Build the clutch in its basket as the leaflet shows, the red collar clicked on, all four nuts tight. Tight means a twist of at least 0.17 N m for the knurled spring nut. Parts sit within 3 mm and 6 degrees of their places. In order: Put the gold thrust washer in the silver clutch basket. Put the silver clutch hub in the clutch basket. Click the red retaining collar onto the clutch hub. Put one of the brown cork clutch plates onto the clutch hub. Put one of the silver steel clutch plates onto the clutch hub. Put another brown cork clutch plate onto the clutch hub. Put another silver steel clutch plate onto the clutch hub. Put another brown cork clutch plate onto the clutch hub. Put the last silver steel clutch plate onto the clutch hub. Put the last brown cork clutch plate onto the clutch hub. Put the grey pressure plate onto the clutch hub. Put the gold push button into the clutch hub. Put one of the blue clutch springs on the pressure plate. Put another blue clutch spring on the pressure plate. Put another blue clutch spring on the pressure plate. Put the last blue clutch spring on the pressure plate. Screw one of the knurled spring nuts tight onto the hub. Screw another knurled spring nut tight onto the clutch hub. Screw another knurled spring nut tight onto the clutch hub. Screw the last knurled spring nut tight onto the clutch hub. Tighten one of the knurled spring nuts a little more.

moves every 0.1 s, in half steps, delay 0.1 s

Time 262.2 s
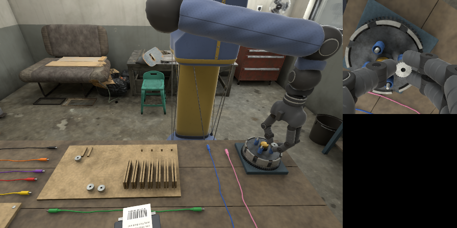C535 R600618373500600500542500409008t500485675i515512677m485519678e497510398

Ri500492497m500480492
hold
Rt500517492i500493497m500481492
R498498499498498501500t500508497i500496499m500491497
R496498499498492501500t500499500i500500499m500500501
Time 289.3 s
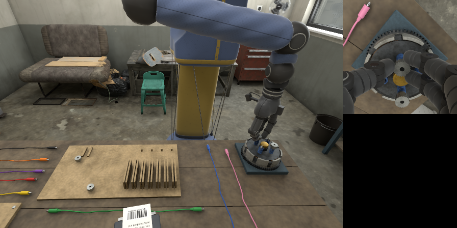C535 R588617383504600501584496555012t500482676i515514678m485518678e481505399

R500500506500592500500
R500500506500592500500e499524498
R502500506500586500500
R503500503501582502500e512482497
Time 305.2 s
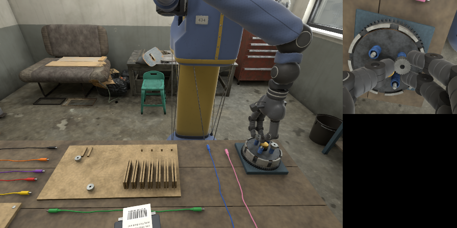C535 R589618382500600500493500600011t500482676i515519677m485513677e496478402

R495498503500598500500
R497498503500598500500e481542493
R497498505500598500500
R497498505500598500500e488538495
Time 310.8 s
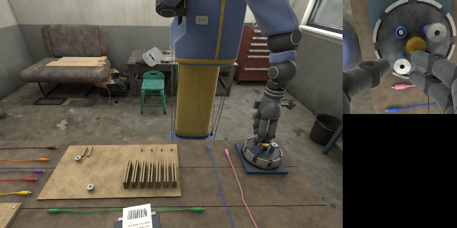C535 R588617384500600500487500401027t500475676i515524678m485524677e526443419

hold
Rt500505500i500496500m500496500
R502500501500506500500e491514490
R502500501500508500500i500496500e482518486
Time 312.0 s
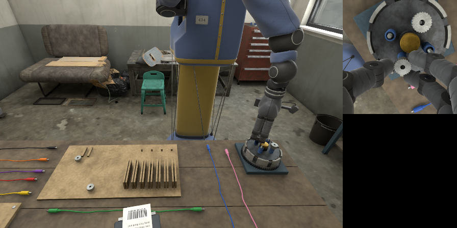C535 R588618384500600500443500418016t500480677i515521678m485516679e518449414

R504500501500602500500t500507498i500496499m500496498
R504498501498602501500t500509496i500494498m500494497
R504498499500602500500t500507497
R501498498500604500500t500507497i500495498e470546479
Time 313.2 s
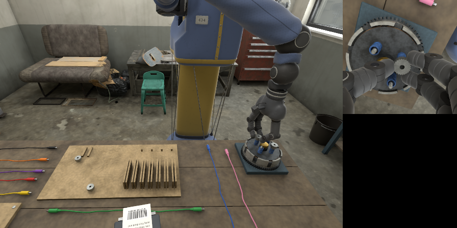C535 R589618383500600500478500598011t500482676i515518677m485513677e496476402

R496496501500598500500e485540492
R497498503501598502500
R497498505501600502500
R497498505500598500500e484540494
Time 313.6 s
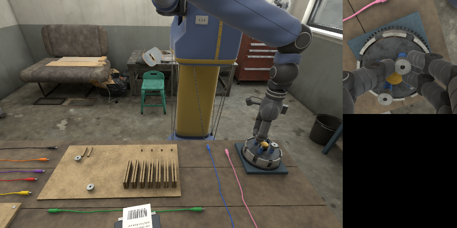C535 R589618382500600500551500586011t500483676i515519677m485514677e492485400

R497498505500598500500
R498498507500598500500e484536496
R500498506500594500500
R502498506500594500500
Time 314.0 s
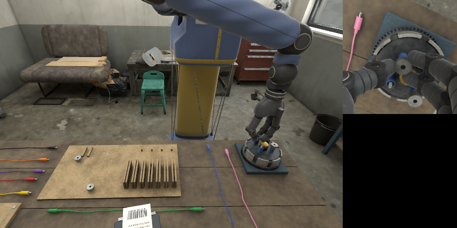C535 R588618383500600500596500527011t500483676i515519677m485514677e488493399

R502498506500594500500e495534497
R502498506500594500500
R502498508500594500500e491530498
R503498505500592500500e498526499
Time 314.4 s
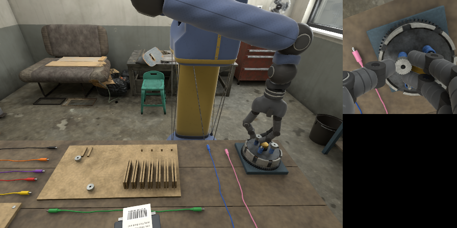C535 R588618383500600500590500456011t500483676i515519677m485514677e486501399

R505498505500580500500e508492500
R505498505500566500500e515454502
R503496503500540500500e513458503
R503498503
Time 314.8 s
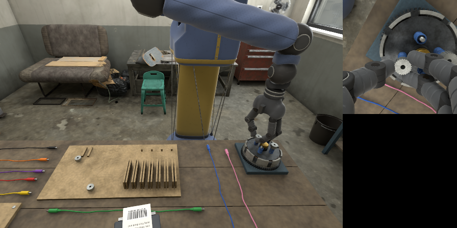C535 R588618384500600500548500412011t500483676i515519677m485514677e487498399

R502498501500502500500
hold
Rt500505499m500495499
R502496501500496500500t500502500i500498500m500498500
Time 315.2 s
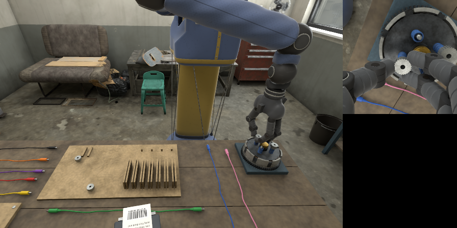C535 R588618384500600500542500409011t500483676i515519677m485514677e487496399

R502496501500490500500t500499500i500501500m500501500
R501498502500476500500t500499500i500502500m500502500
R501498502500458500500t500498499i500503499m500503499e502486501
R502498501500436500500i500502500m500503500
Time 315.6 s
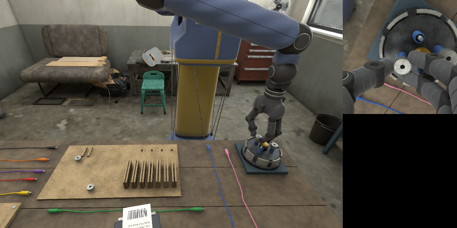C535 R588618384500600500551500414014t500481676i515520678m485515678e487495399

R502498499500418500500m500502500e511472503
R502496499500408500500i500499500
R502496499500406500500i500497500m500501500
R502498499498404501500e518464506
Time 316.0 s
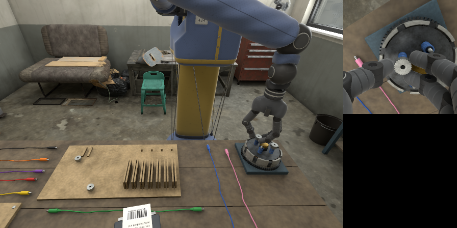C535 R588618383500600501590500457017t500480676i515522677m485517677e490489400

R502498499498404501500
R504496499500406500500t500499500m500501500
R502498499501404502500e522466506
R504496499500404500500
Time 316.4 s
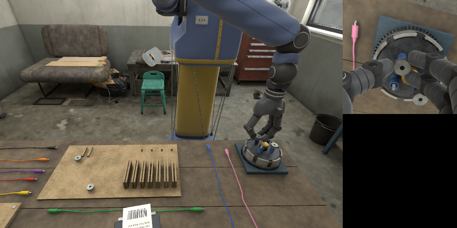C535 R588618383500600500596500529017t500480676i515520677m485518677e493481401

R504496501500402500500e525462510
R504498501498402501500i500501500m500502500
R507498502498400501500
R505498503500398500500e532464512
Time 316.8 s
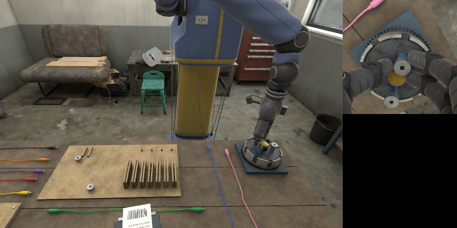C535 R588618383500600500551500586018t500479676i515520677m485519677e499472404

R503498503500400500500t500499500
R505496503500400500500t500498501m500501501e535462515
R505496503498400501500
R503498505498400501500
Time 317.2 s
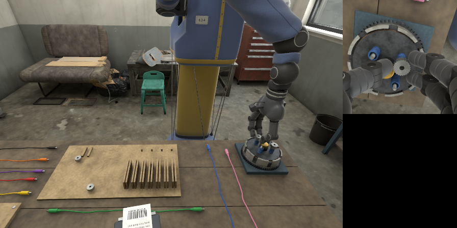C535 R589618383500600500475500597020t500478676i515521677m485520678e506462407

R502498506500400500500i500501501e538466517
R503498505500400500500
R503496505500398500500
R503498505498396501500e544468524
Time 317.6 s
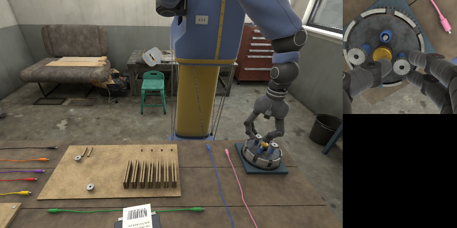C535 R589618383500600500415500552022t500477677i515522678m485521678e514454411

R499498504498396501500
R500498506501394502500
R499496504500396500500e550472526
R499498504500396500500
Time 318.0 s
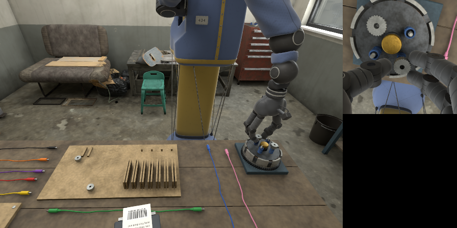C535 R589618384499600500403500474022t500477677i515522678m485521678e524446417

R499496502500398500500e541484520
R499498502500404500500e517496508
R498498501500414500500e490508492
R498498501498426501500e467520478
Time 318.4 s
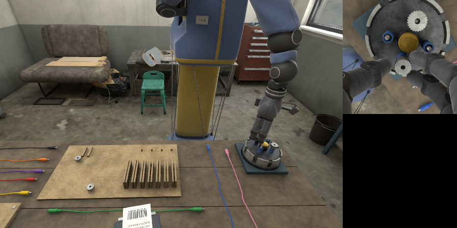C535 R588618384500600500449500414022t500477677i515522679m485521678e533441422

R498498501498446501500e462524475
R499498502500474500500
hold
hold
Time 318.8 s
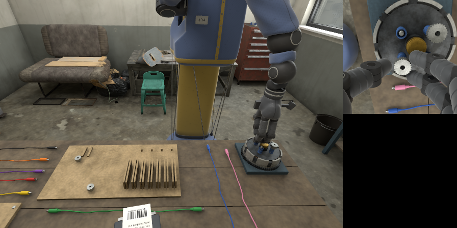C535 R588618384500600500487500401022t500477677i515522678m485521678e527443419

hold
hold
R501498502500504500500t500503500i500496500m500496500e489514490
R501498502500510500500t500505500i500494500m500494500e477522483
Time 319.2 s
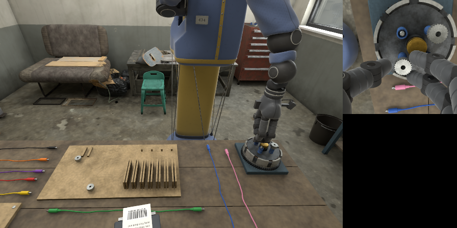C535 R588618384500600500487500401022t500477677i515522678m485521678e527443419

R501500502500520500500t500505500i500494500e465530476
R502498501500530500500t500505500i500499499m500494500e457538472
R502498501500550500500t500501500m500494500
R502498501500570500500i500497499m500499499
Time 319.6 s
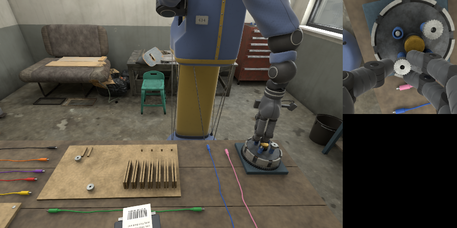C535 R588618384500600500472500404013t500481677i515518679m485516679e519448415

R503498503500586500500t500504498i500494499m500497498
R505498503500598500500t500508497i500492498m500496497
R504500501500604500500t500509497i500492498m500494498
R504498499500606500500
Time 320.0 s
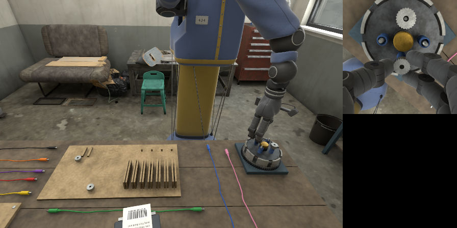C535 R589618384500600500421500439012t500482677i515517678m485514678e511456410

R504498499500602500500e472546481
R504500499502598499500
R504498499500600500500
R501498498500600500500e477544485
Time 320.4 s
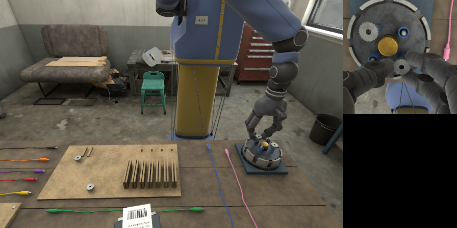C535 R589618384500600500401500513011t500482677i515517678m485514678e503466406

R499500498500598500500
R499498498500600500500
R499498498500598500500e482544488
R499500498500600500500
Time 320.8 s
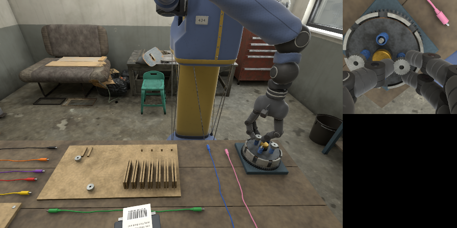C535 R589618383500600500437500578011t500482677i515517678m485514678e497475403

R498500501500600500500
R498500501500600500500e483540492
R498500501500598500500
R496498501500598500500
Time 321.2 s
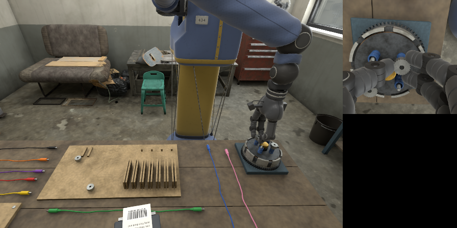C535 R589618383500600500510500600011t500482677i515517678m485514678e493484401

R496500501500598500500
R497500503501598502500e488538495
R497498505501596502500
R499500504500594500500e489532497
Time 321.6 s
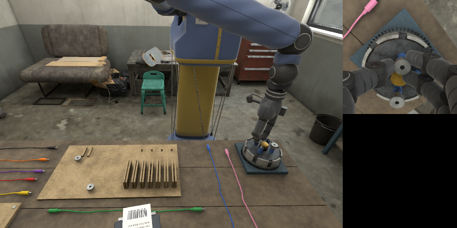C535 R588618382500600500575500566011t500483677i515517679m485515678e489492399

R499500504500594500500
R499500504500594500500
R499500504500596500500
R500500506501594502500e493530498
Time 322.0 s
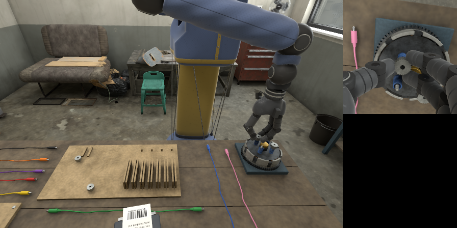C535 R588618383500600500600500499011t500483677i515518679m485515678e486500399

R502500506501592502500
R502500506501594502500
R502500506500588500500e500506500
R503500505498574501500e513460501
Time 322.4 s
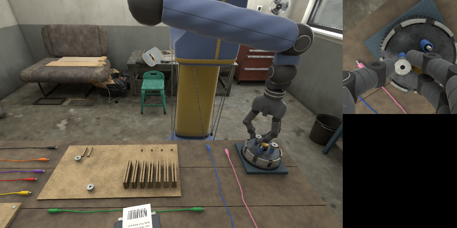C535 R588618384500600501574500433011t500483677i515518679m485515678e484507399

R503498503498552501500e517448502
R503500503500524500500
hold
hold
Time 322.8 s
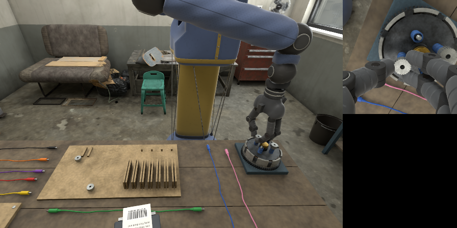C535 R588618384500600500542500409011t500483677i515517679m485514678e486499399

R501500502500494500500t500506497i500494498m500495498e504488501
R501500502501486502500t500502499i500498499m500498499e515468502
R501500502501472502500t500499500i500501500m500501500e518458504
R501498502500454500500t500498500i500502500m500503500
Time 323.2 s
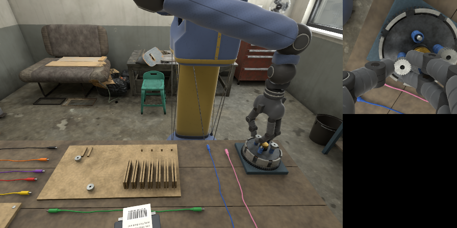C535 R588618384500600500546500411011t500483676i515518679m485514678e487496399

R501498502500430500500t500497500i500503500m500504500e509470504
R500500500500414500500t500496500i500503500m500505500
R502496499500412500500i500503499m500506500e514468505
R502496499500416500500i500501499m500504500
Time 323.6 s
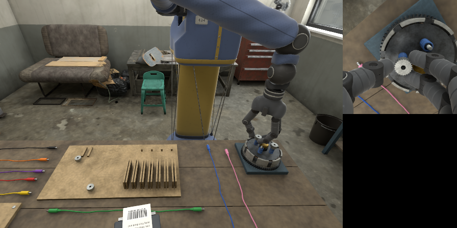C535 R588618383500600500583500444018t500479677i515522679m485518678e490488400

R502496499498414501500e509488502
R504498499500410500500i500499500
R504498499501404502500
R504498499499404502500i500499500e527464507
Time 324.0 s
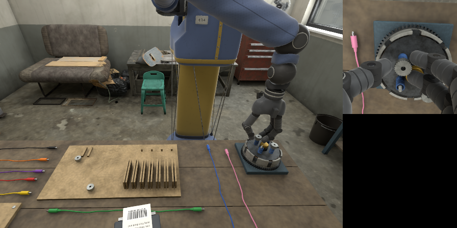C535 R588618383500600500600500508023t500477677i515523678m485522678e492483401

R504496501498404501500
R504496501500402500500e525462510
R504498501500402500500
R504498501500414500500
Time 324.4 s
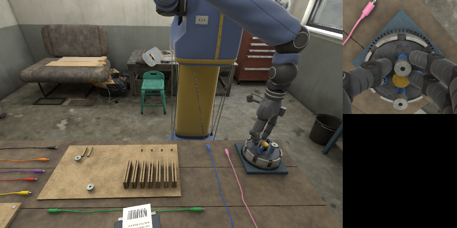C535 R588618383500600500567500574022t500477677i515522678m485522678e497474403

R502498501500432500500e519476507
R501498502500460500500
hold
hold
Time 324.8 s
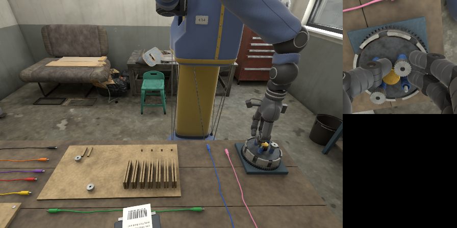C535 R588618382500600500522500598022t500477677i515522678m485522678e501468405

hold
R505498503500504500500t500505500i500495500m500495500
R507498502500508500500
R504498501500508500500t500505500i500495500m500495500
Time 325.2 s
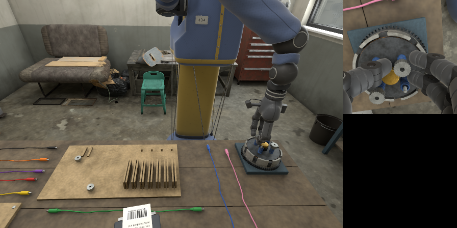C535 R588618383500600501523499597021t500478677i515521678m485521678e501468405

R502498501498510501500t500501500i500495500m500495500
R501498502498526501500i500499500m500495500
R501498502500548500500m500495500
R501498502500572500500t500506498i500496499m500497499e483534490
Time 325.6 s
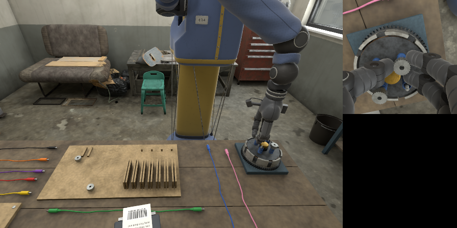C535 R589618383500600500534500594013t500481677i515517679m485516679e500469404

R498500501500590500500t500512495i500491497m500492496
R499500502500598500500t500518493i500487495m500488494e474544488
R499498502500600500500t500520491i500484494m500485494
R501498502500600500500t500521491i500484494m500483493e481542491
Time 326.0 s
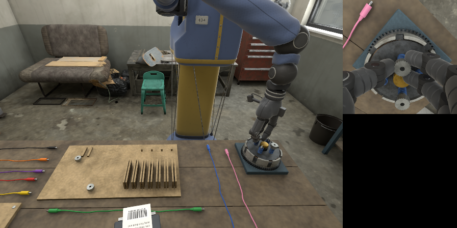C535 R588618383500600500584500555010t500483676i515516678m485515678e495477402

R501498504500598500500t500520491
R501496504500596500500e486538493
R501498504500596500500
R501498502500594500500e488536495
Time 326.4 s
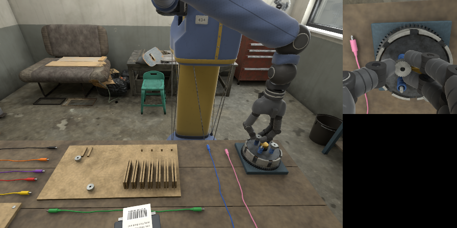C535 R588618383500600500598500483009t500484676i515515678m485515678e491486400

R501498504500596500500
R501498504500590500500
R501498502500574500500
R501498502501554502500i500487494m500481492e499516498
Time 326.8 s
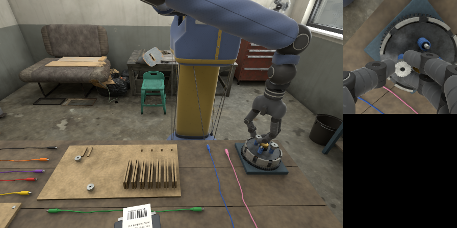C535 R588618384500600500563500423009t500484676i515514678m485516678e488494399

R499498502501528502500
hold
R498498501498502501500
hold
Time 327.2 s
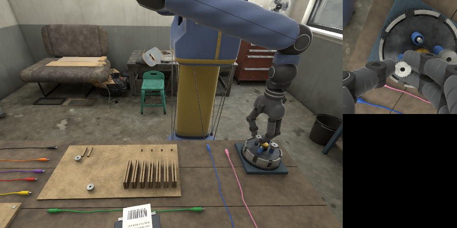C535 R589618384500600501543501410009t500484676i515513677m485516678e488496399

hold
R498496501t500512495i500493497m500488495
R498492501t500502499i500499499m500498499
R498488501t500499500i500501500m500501500e502488501
R498480501t500497500i500502500m500502500e503470503
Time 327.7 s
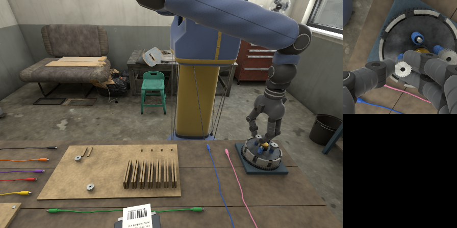C535 R589618384500600500543500410010t500483676i515514678m485518679e487496399

R502466499t500497500i500503500m500503500e510452506
R505458497500496500500t500494499i500506499m500505499e514452507
R519466485500474500500t500494500i500507500m500505500
R527478470500448500500
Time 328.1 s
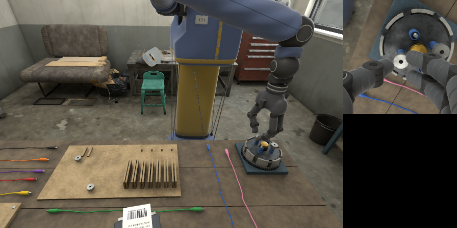C535 R588612383500600500543500410018t500479676i515518678m485521679e489486400

R531488467501430502500m500502500
R529494469501420502500e547470506
R526498474500424500500e538482504
R520500476498436501500e525504500
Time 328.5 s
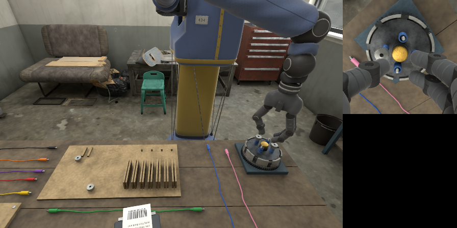C535 R594610376500600501581501441027t500475676i515524678m485524678e498480401

R514510484498456501500e522510498
R511516489500474500500
R507510496
hold
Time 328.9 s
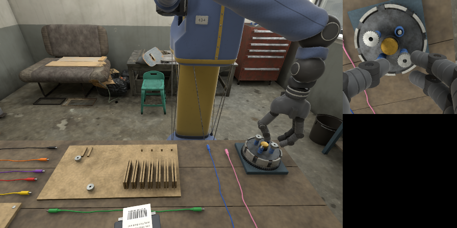C535 R598612372499600501597501474027t500475676i515524678m485524678e503480402

hold
hold
R502498501
hold
